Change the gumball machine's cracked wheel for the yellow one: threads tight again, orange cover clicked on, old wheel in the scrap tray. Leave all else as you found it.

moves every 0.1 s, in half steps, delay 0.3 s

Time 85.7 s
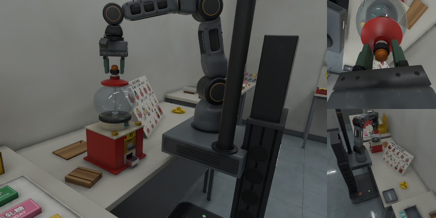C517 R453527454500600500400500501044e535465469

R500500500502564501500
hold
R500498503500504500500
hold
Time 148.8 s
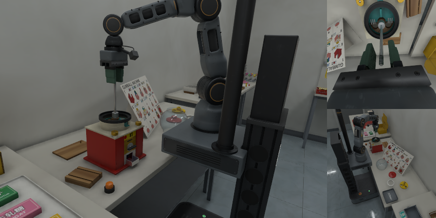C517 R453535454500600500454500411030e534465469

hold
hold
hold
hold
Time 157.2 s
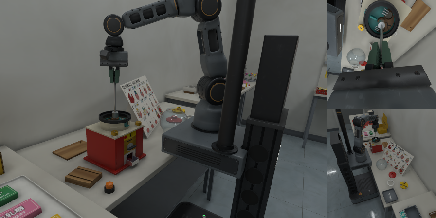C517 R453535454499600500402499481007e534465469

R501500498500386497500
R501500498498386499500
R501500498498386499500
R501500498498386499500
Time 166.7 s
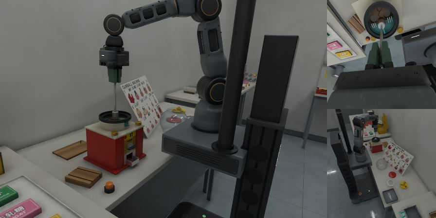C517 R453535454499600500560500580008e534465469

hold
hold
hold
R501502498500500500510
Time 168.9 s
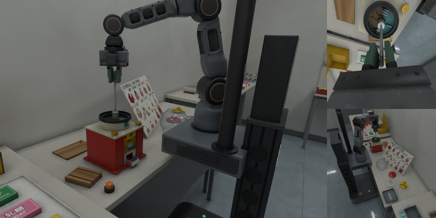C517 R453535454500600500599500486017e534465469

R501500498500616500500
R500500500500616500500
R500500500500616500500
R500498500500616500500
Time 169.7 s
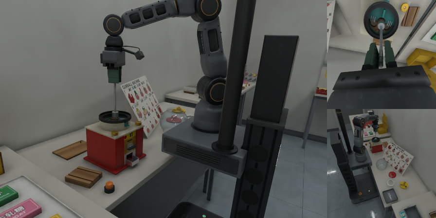C517 R453535453500600499476499403017e534465469

R500500503500614500500
R500500500500614500500
R500500500500616500500
R500500500502614501500
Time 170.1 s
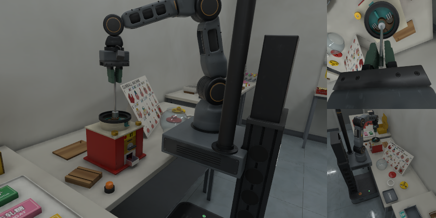C517 R453535454500600500412500453017e534465469

R500500500502614501500
R500498500500616500500
R500500500500616500500
R500500500500588500500
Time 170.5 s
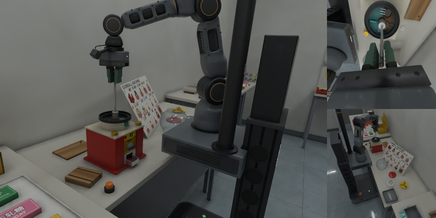C517 R453536454500600500406500534017e533465469

R500500500500544500500
hold
hold
R500500500500500500484
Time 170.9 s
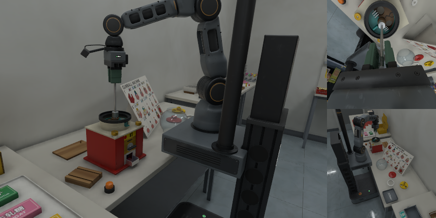C517 R453536454500600499456500590017e534465469

hold
hold
hold
hold
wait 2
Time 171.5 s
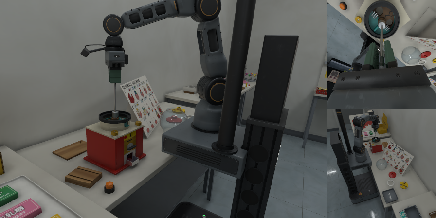C517 R453535454500600499462501592017e534465469

hold
R501500498500474500500
R501500498500430500500
R501500498498398499500
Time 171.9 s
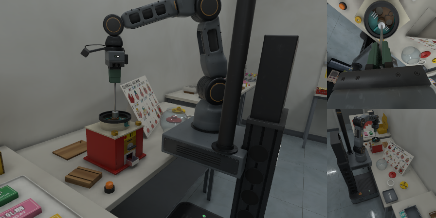C517 R453535454500600500462500592008e534465469

R501500498498386499500
R501500498498384499500
R501500498498386499500
R501500498498386499500
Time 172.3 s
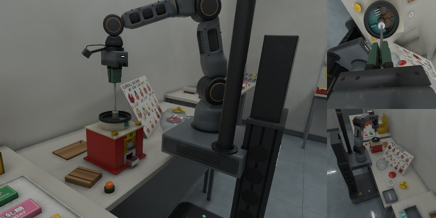C517 R453535454500600500420500560008e534465469

R501500498498384499500
R501500498498386499500
R501500498498386499500
R500500500500386497500
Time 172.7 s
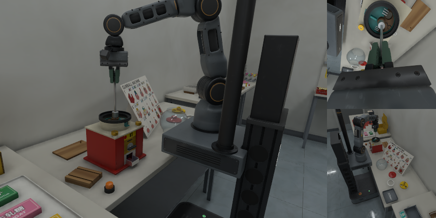C517 R453535454499600500402499480008e534465469

R500500500500386497500
R501500498500384497500
R501500498500384497500
R500500500500386497500
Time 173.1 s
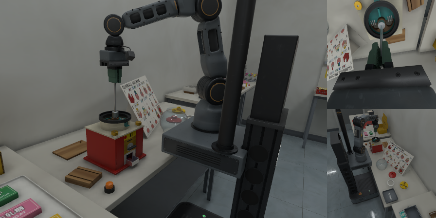C517 R453535454499600500448500414008e534465469

R500500500500384497500
R500500500500386497500
R501500498500386497500
R501500498498386499500
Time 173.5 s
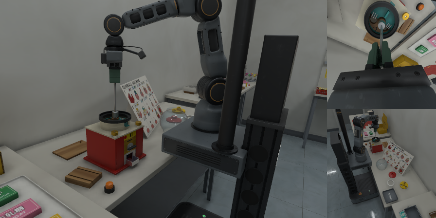C517 R453535454499600500530500404008e534465469

R501500498498384499500
R501500498498384499500
R501500498498386499500
R501502498498386499500
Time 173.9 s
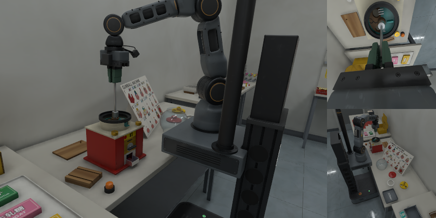C517 R453535454500600500591500458008e534465469

R501502498498384499500
R501502498498384499500
R501502498500386497500
R501502498500386497500
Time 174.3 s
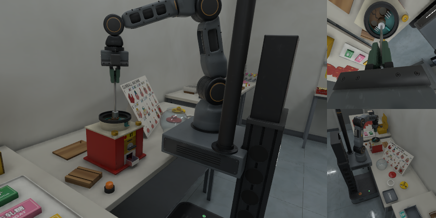C517 R453535454499600500592501539008e534465469

R501502498500384497500
R501502498500408497500
R501502498500454497500
hold
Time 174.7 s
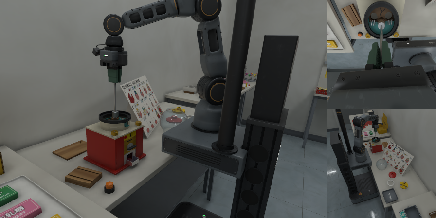C517 R453535454499600500533500595008e534465469

hold
R501502498500502500510
R501502498500502500509
hold
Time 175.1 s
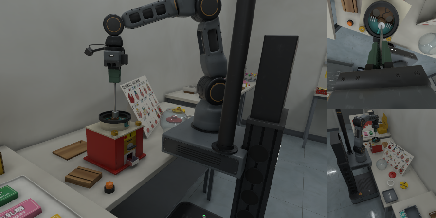C517 R453535454499600500502500600008e534465469

hold
hold
hold
hold
R502496501
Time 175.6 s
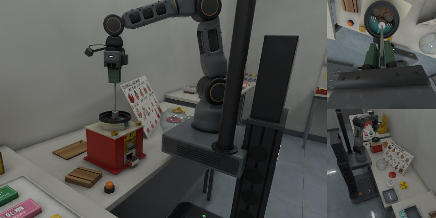C517 R453536453499600500502500600017e534465469

R500494503500506500500
R499494502500544500500
R500498500501584498500
R500500500501604498500
R500500500500606500500
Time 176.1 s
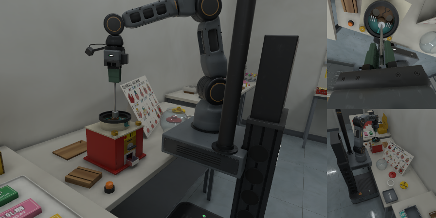C517 R453535454499600500507500600017e534465469

R500500500500606500500
R500500500502606501500
R500500500502606501500
R500500500500608500500
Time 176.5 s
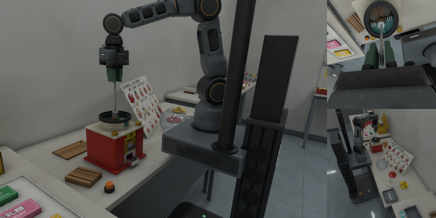C517 R453535454500600500573500568017e534465469

R500500500500608500500
R500500500500608500500
R500500500500608500500
R500500500501606498500
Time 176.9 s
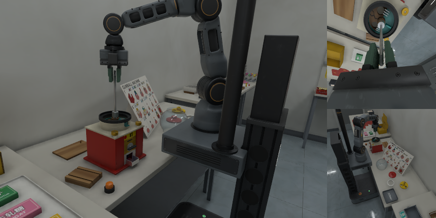C517 R453535454500600500600500497017e534465469

R500500500501608498500
R500500500502606501500
R502498501502608501500
R500500500500606500500
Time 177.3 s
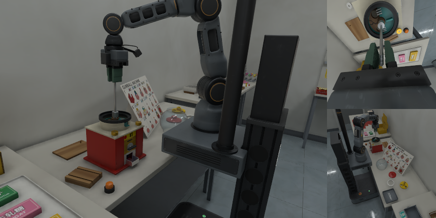C517 R453535454500600500569500428017e534465469

R500500500500608500500
R500500500500608500500
R500500500500606500500
R500500500500606500500
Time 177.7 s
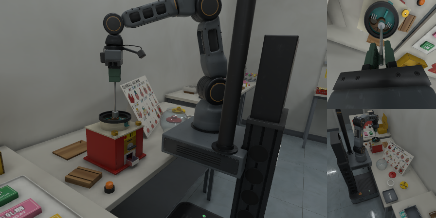C517 R453535454500600500498500400017e534465469

R500500500503606500500
R500500500503608500500
R500500500500608500500
R500500500500606500500
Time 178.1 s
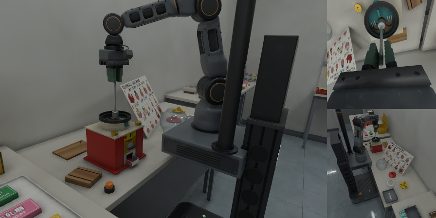C517 R453535454500600500428500431017e534465469

R502500501502606501500
R500500500502608501500
R500498500500608500500
R500498500500608500500
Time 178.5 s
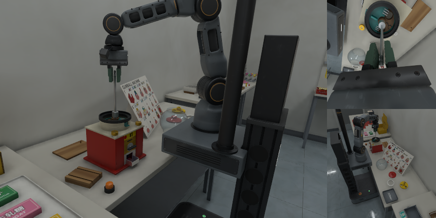C517 R453535454500600500400500501017e534465469

R500500500502608501500
R500500500502600501500
R500500500500564500500
hold
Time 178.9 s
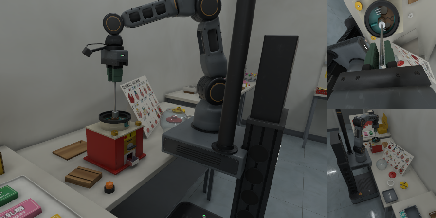C517 R453535454500600500430500572017e534465469

hold
R500500500500500500484
hold
hold
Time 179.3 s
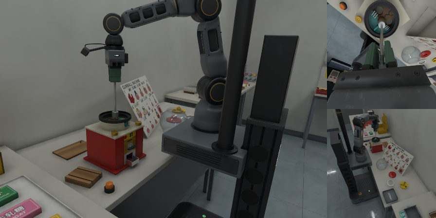C517 R453535454500600500462500593017e534465469

hold
hold
hold
R500500500500492500500
R501500498500458500500
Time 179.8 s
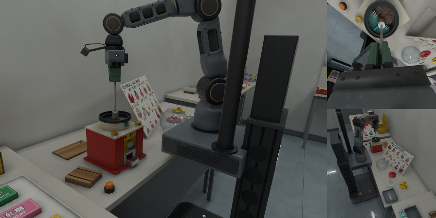C517 R453535454500600500462500593008e534465469

R501500498500420500500
R501500498498400499500
R501500498498396499500
R501500498498398499500
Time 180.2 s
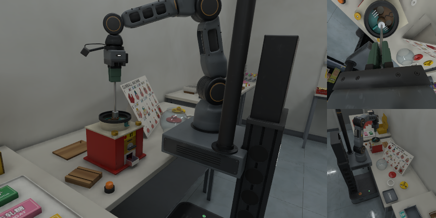C517 R453535454500600500445500583007e534465469

R501500498498396499500
R501500498498396499500
R501500498498398499500
R501500498498396499500
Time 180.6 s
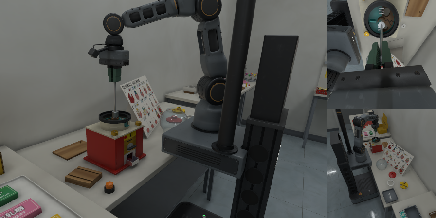C517 R453535454500600501403500523007e534465469

R501500498497396498500
R501500498498396496500
R501500498500396497500
R501500498498396499500
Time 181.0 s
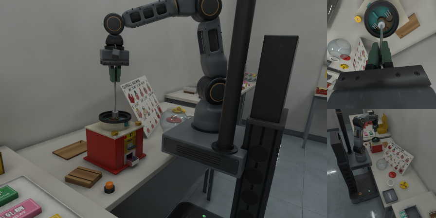C517 R453535454499600500414499450007e534465469

R501500498498398499500
R500500500500396497500
R500500500500398497500
R500500500498396499500
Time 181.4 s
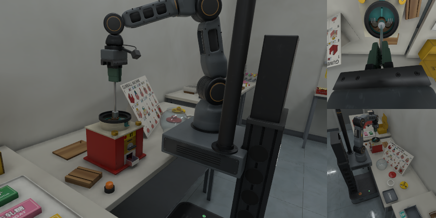C517 R453535454499600500472500404007e534465469

R500500500498396499500
R501500498500396500500
R501500498500404500500
R500496500498440499500
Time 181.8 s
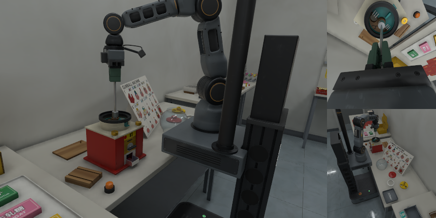C517 R453534454500600500545500411007e534465469

R500492500498476499500
hold
hold
hold
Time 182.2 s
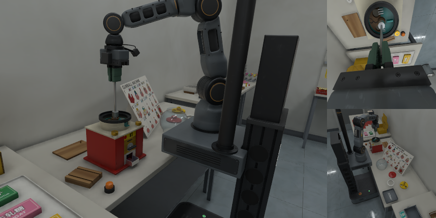C517 R453534454500600500585500448007e534465469

R500474500
R500450503
R507438513500502500500
R515444527
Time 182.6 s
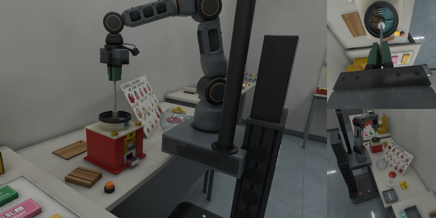C517 R453533454500600500586500448007e534465469

R529470551500504500500
R542504570500506500500
R548540578500506500500
R546564574500506500500
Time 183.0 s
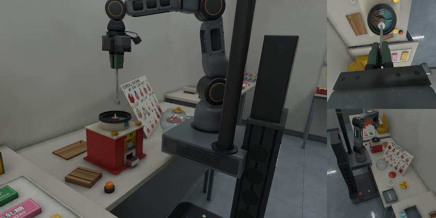C517 R455522457500600500585500447007e538464470

R541582568501506498500
R536590558501506498500
R530596546501506498500
R526602538500506500500
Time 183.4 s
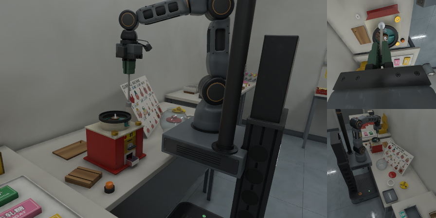C517 R465531473500600499582500443007e547463472

R519606530500508500500
R514606524
R509604515500506500500
R507596508
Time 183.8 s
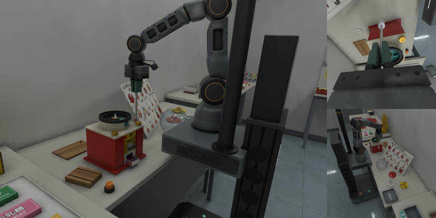C517 R471553483500600499580500440007e546463473

R505574504
R503554500
R500536500
R500526500
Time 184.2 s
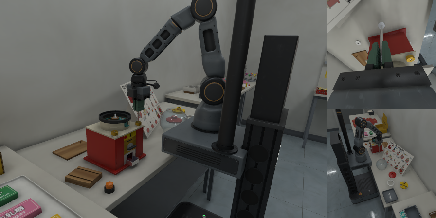C517 R472574486500600499577500437007e534465475

R500514500
hold
hold
R500502500
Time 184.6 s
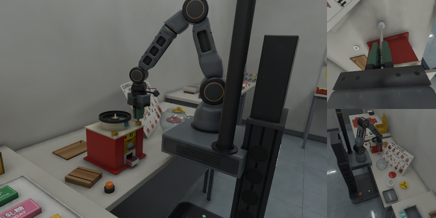C517 R472581486500600499578500437008e527467477

R500500500500500500515
hold
hold
hold
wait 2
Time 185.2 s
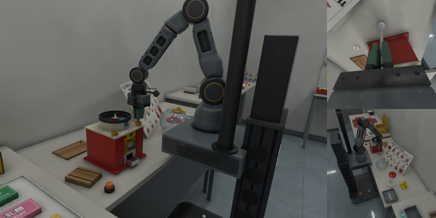C517 R472581486500600500577500437008e527467477

hold
hold
hold
hold
